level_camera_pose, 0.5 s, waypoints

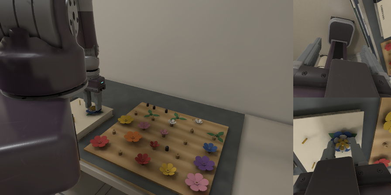R -198 391 701, 0 100 0, 92 0 -40, 38. L -473 193 489, 0 100 0, 92 0 39, 94. Base. Camera 469, 2 44 90, 100 -4 0
R450598425500600500592500460038 L382548372500600500592500539094 B500500500

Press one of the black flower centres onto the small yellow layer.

R456590427500600499592500460025
